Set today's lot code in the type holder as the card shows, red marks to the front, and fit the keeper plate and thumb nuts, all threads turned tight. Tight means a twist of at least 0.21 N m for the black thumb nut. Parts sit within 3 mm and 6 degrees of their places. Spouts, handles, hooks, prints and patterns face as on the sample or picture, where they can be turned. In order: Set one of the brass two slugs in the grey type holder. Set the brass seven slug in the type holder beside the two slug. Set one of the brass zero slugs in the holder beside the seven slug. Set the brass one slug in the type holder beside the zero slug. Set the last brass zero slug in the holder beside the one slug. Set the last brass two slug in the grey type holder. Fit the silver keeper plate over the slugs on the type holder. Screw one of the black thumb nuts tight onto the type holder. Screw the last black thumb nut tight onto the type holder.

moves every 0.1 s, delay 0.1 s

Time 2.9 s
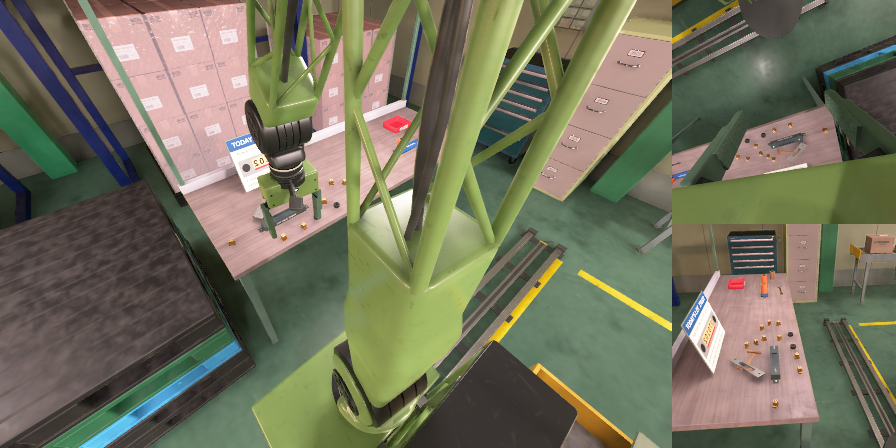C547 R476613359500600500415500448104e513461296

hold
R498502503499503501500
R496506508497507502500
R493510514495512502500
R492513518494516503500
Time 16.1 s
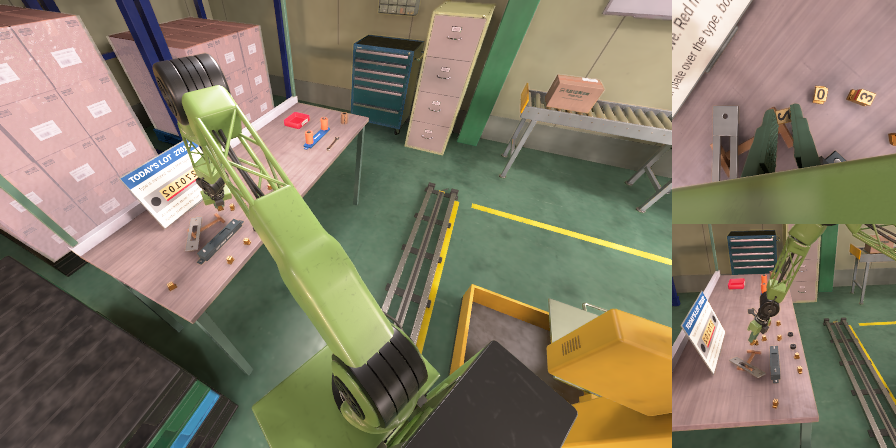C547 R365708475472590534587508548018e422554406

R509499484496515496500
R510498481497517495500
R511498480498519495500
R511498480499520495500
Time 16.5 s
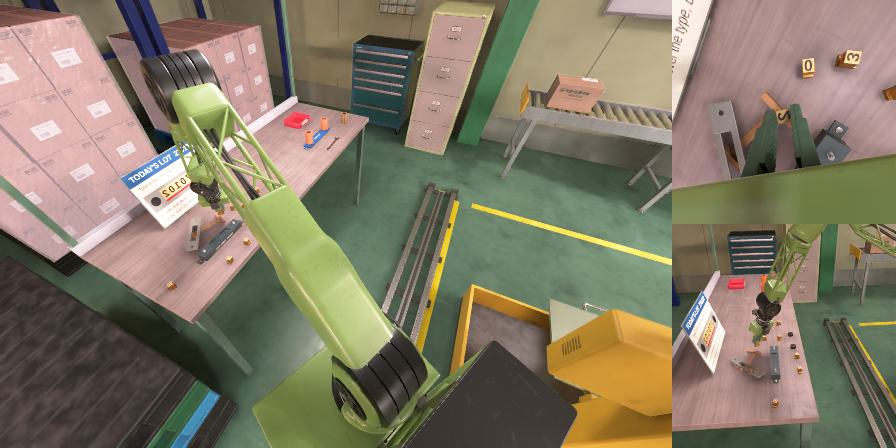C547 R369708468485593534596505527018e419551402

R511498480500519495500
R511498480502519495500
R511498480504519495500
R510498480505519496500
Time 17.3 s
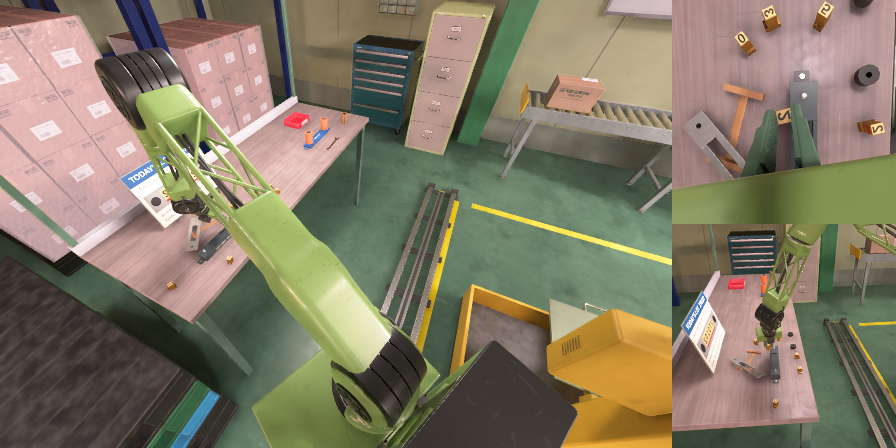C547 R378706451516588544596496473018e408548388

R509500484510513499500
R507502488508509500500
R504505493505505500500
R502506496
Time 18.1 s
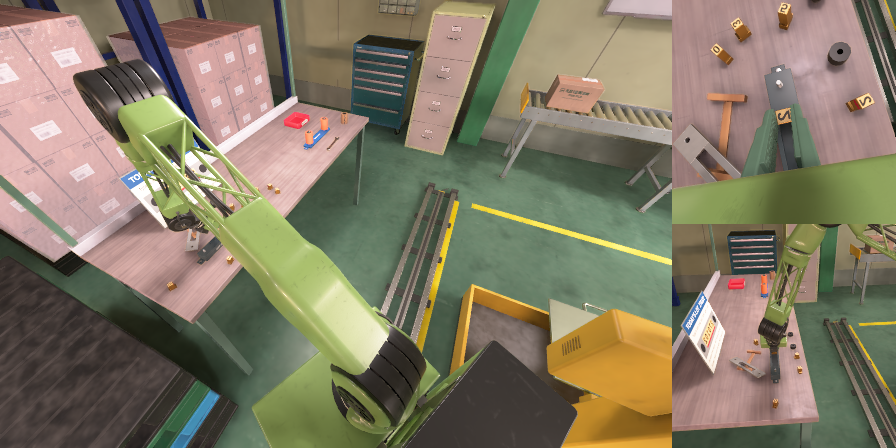C547 R381708445526581553590499456018e400551383

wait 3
R500500500
R500501501
R500503502
R500504502
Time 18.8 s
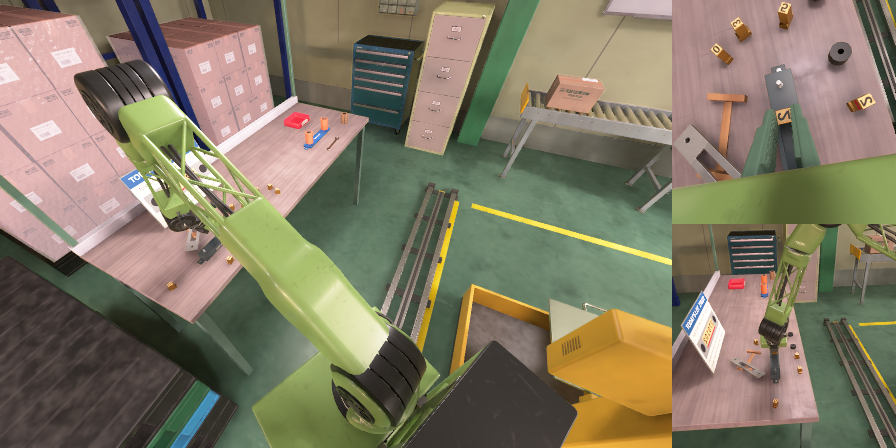C547 R381709445526581553590500456018e400551383

R500504501
R500504500
R500505500
R501505501
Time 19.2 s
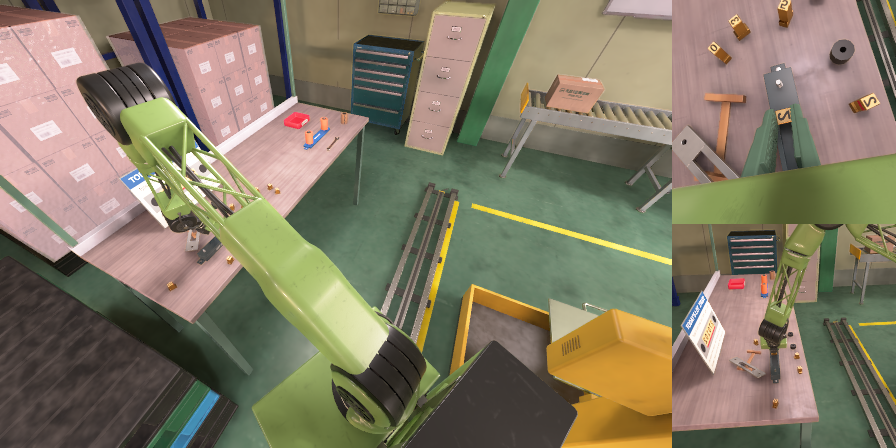C547 R382711445526581553590500456018e400553384

hold
R500501501
R500501501
hold
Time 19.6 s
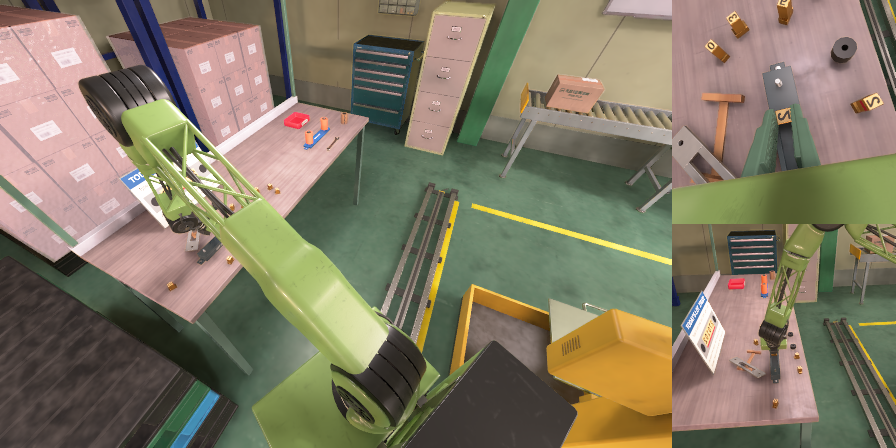C547 R382712446526581552590499456018e400554384

hold
R500500501500500500511
hold
hold
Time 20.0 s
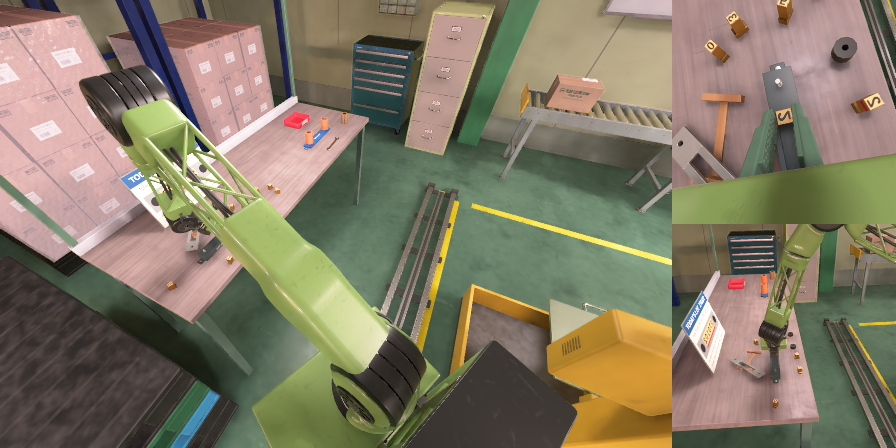C547 R382712446526581552590500456026e400554384

hold
hold
hold
R503498506498497501509
R506496514495494501500
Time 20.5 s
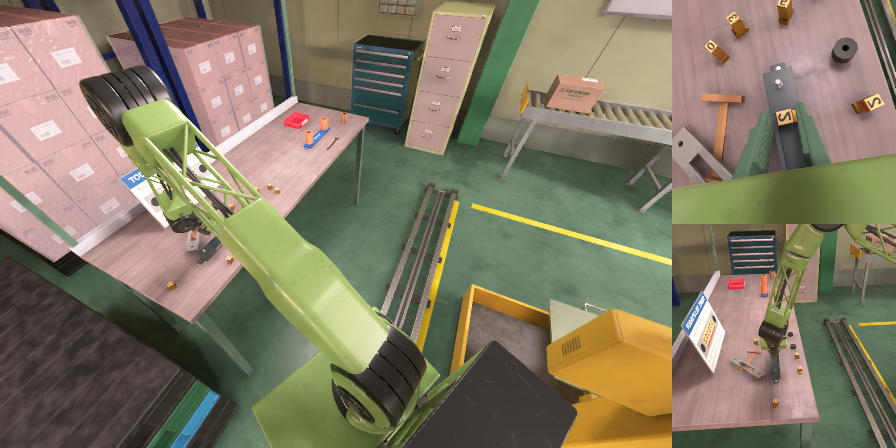C547 R382712447525582552590499457032e401553385

R511494525492491501500
R513493533490487502500
R514491537490485503500
R514491538492484504500
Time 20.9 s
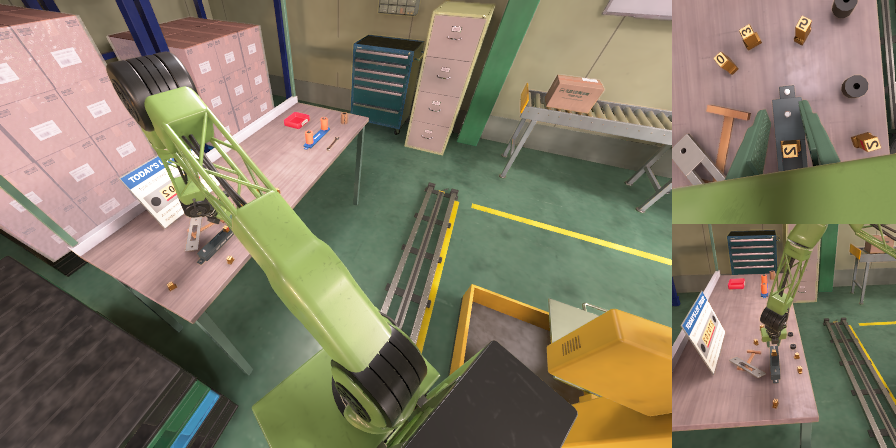C547 R386709457516588545596497471038e409550392

R514493538494483505500
R514493538495482505500
R514493537496481505500
R513495537498481505500
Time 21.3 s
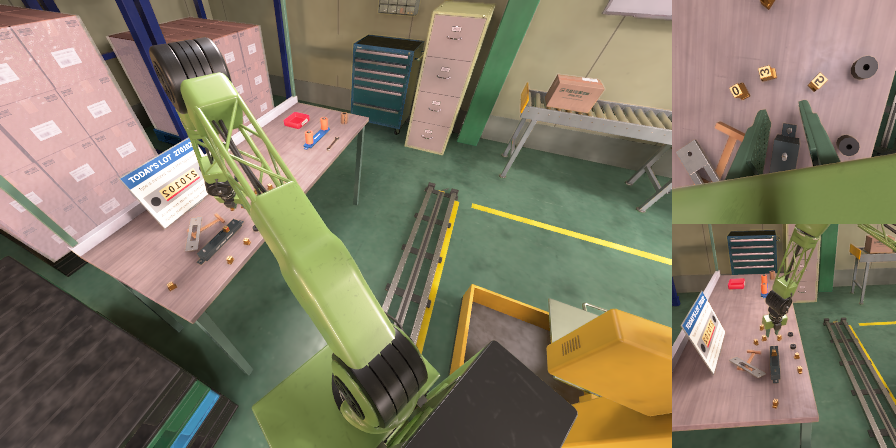C547 R392706474500592539600502496038e425547403

R514496537500482505500
R513497536502482505500
R511498531503484505500
R509499528503486504500
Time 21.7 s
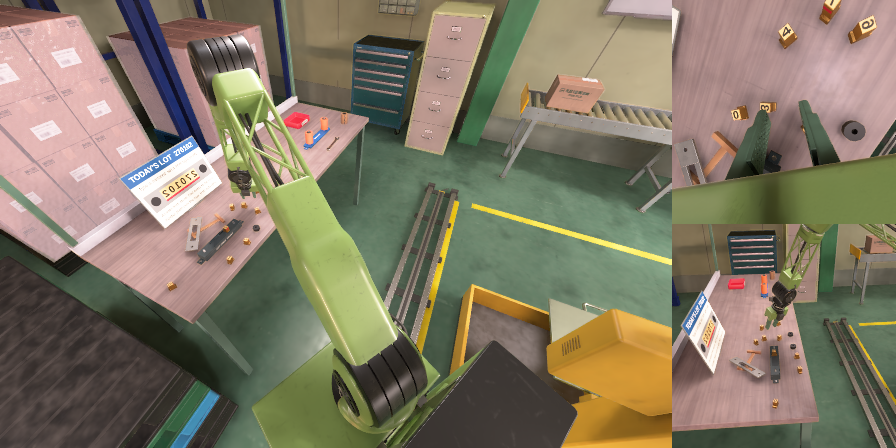C547 R398704489483591537597508523038e439547414

R509499527504486504500
R510500530506485504500
R511501533508485505500
R512501535510484505500
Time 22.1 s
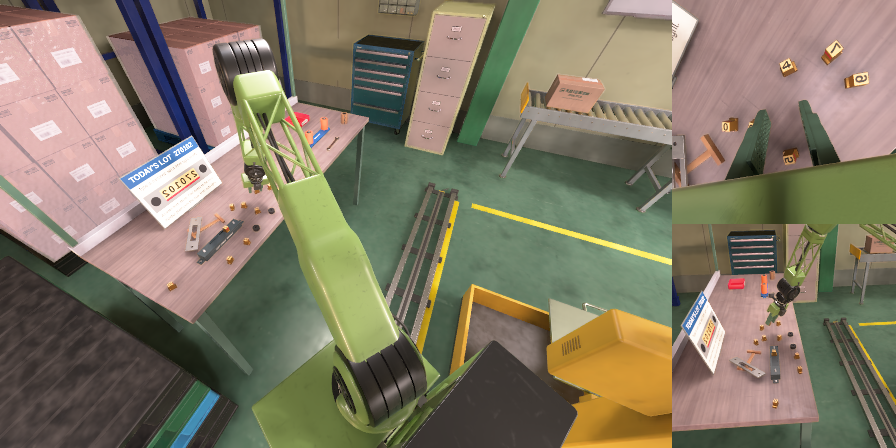C547 R403705502468587539588511547038e451552423

R513502535510484504500
R512502533511485503500
R511502532512486503500
R511502528511487503500
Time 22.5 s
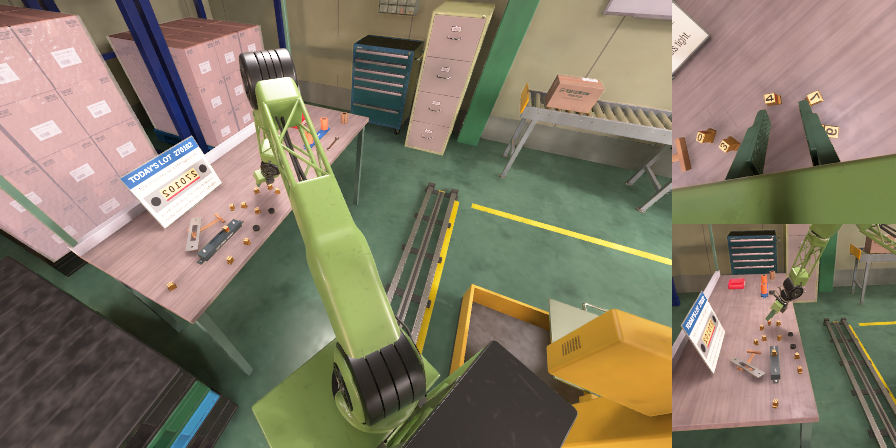C547 R408705515456579542576507565038e458557430

R509503524510489503500
R506501516507493502500
R503500508504497501500
hold
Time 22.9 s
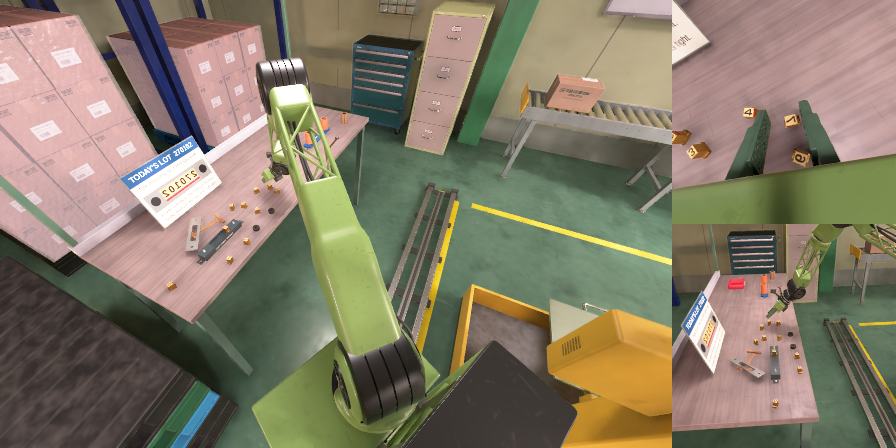C547 R411706524448572545566500575038e465564436

R500501501
hold
hold
hold
R499507501500499500500
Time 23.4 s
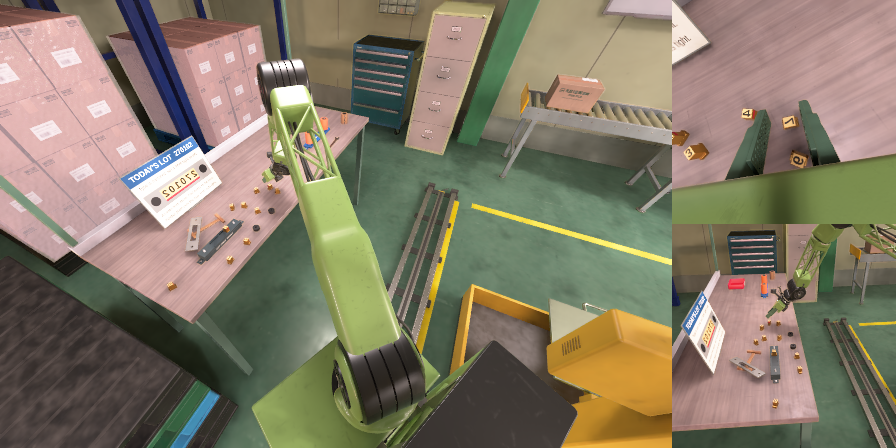C547 R411706524448572546566500575038e465564436

R497515502
R496522504500499500500
R496522504
R497517503500499500500
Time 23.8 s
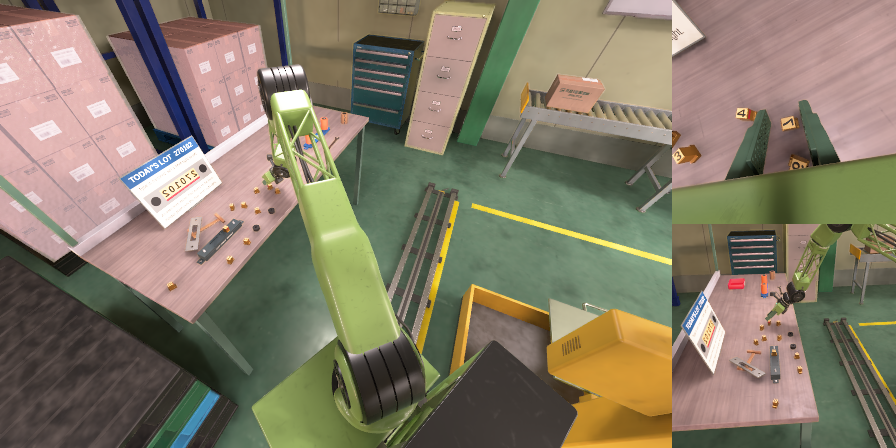C547 R410713525447572545565500576038e464571439

R498510502
hold
R500502500
hold
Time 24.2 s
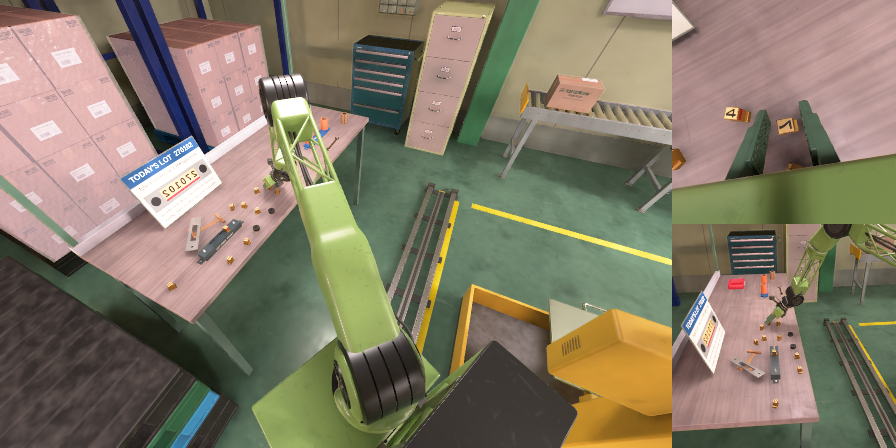C547 R409717526447572544564500576038e464574439

R500500500500500500472
hold
hold
hold
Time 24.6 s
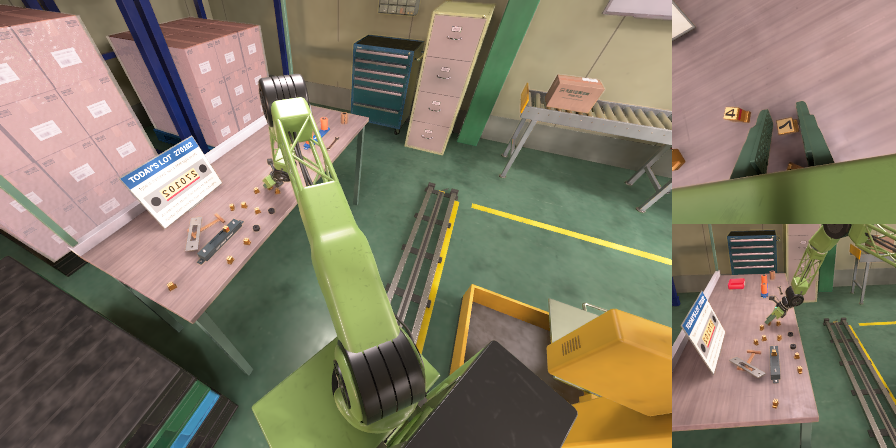C547 R409717526447572544564500576026e464574440

hold
hold
hold
hold
R500495500
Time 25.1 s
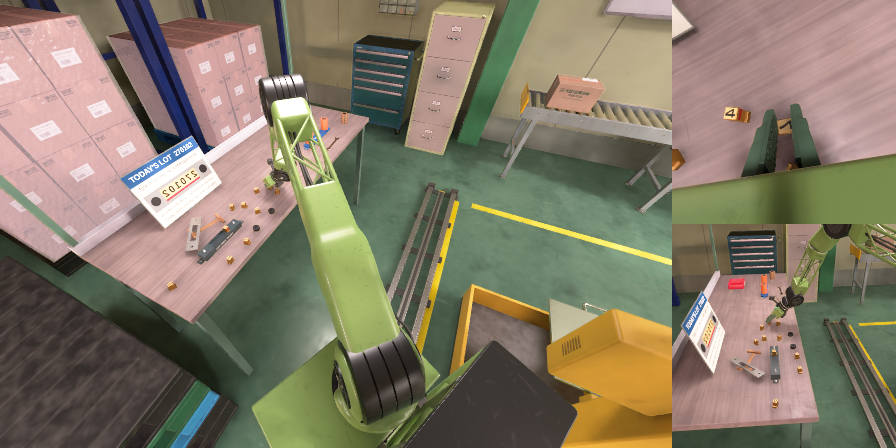C547 R409717526447572545564500576018e464574440

R500489499
R499482494500498499500
R496480486501495499500
R492483473501489499500
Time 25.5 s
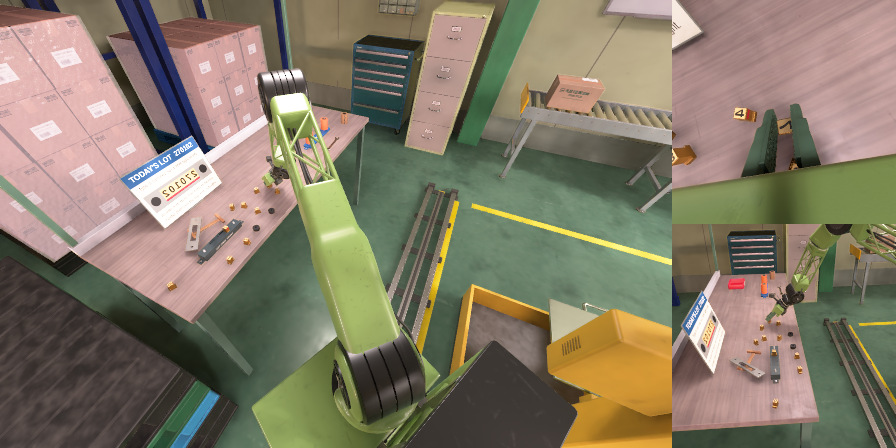C547 R409712524446572544563500578018e464570438

R488489461500485498500
R486493456500483498500
R486494454500482498500
R487495454500481498500
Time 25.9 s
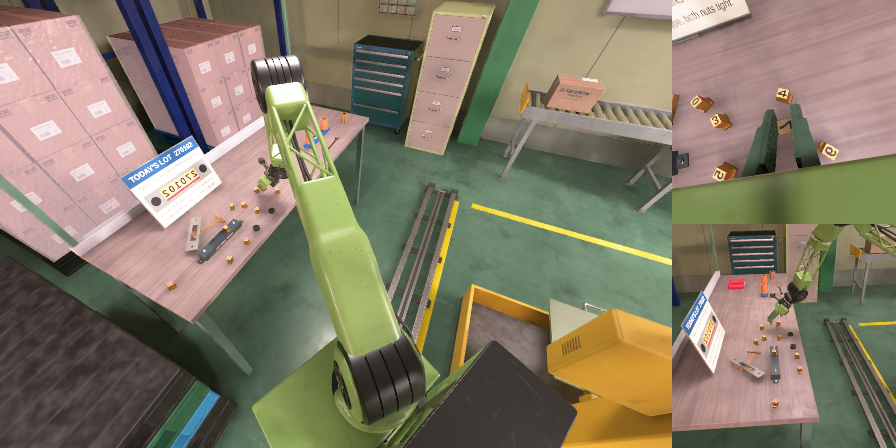C547 R403707506439574531542497591018e462560433

R487494455500481499500
R487495454500482499500
R487495455500482499500
R487494456500481500500
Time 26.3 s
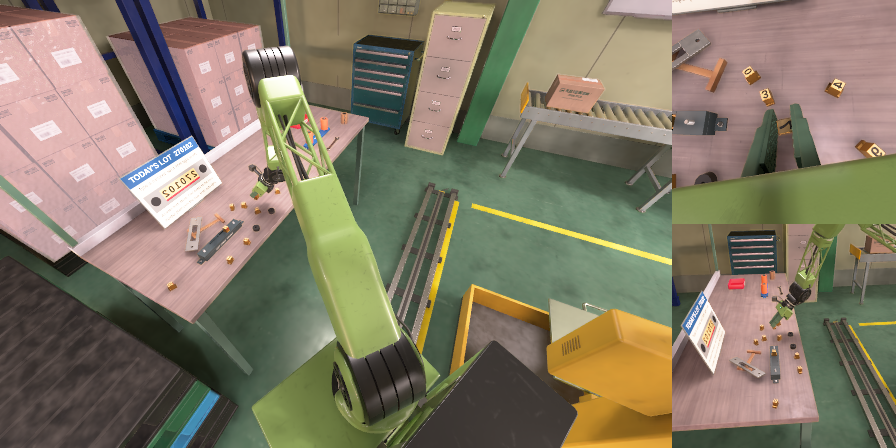C547 R398705489435574516520496598018e460556430

R489495459500482500500
R492497469500487500500
R494498479499492500500
R497499490499496501500
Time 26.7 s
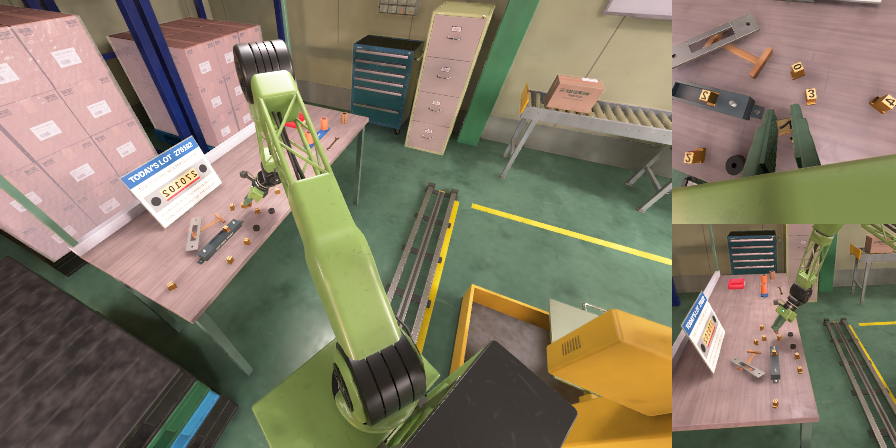C547 R394703474433575502498495600018e457552426

hold
R500500500500499500500
hold
hold
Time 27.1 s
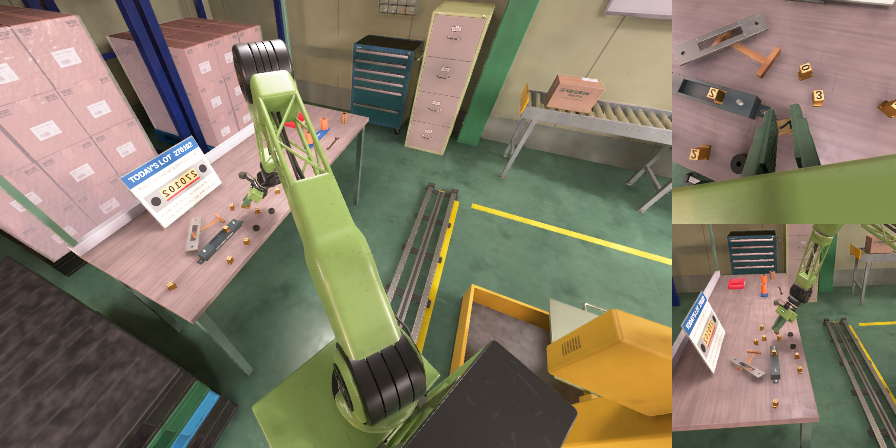C547 R394703472433574500495496600018e457552426

B501499501
B503494504
B507483510
B513471518
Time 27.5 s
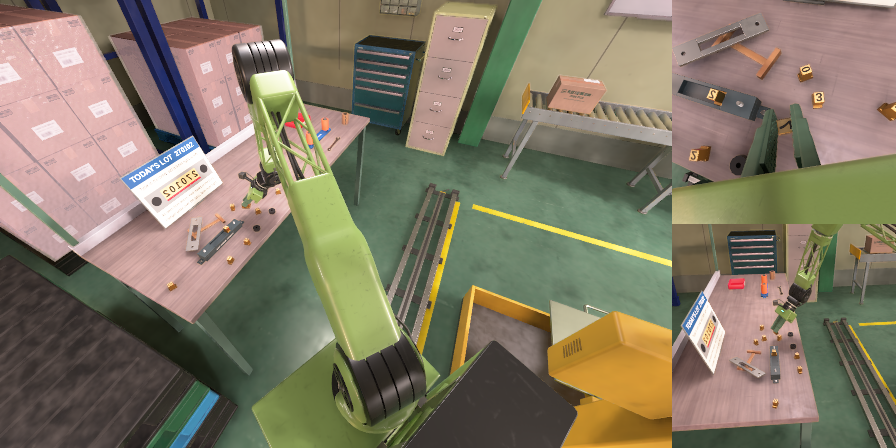C547 R393702472433574500495495600018e457552426

B519460525
B522452530
B523445534
B523441537
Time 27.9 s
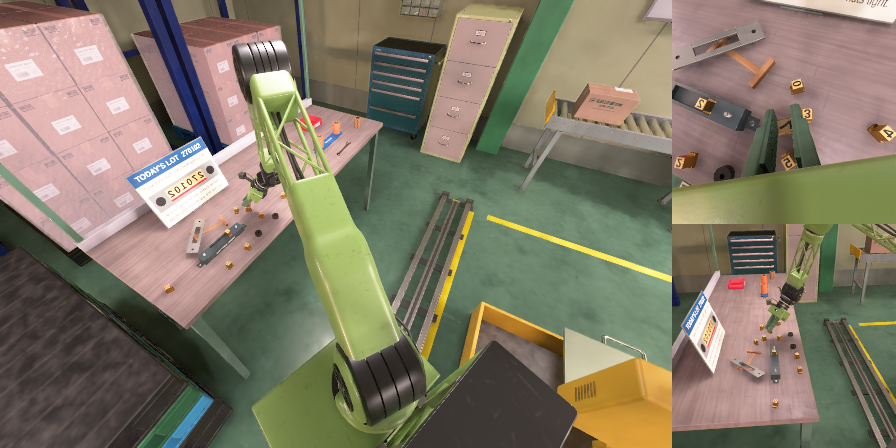C547 R393703472433574500495496600018e457552426

B521440537
B519442535
B516447532
B512454528
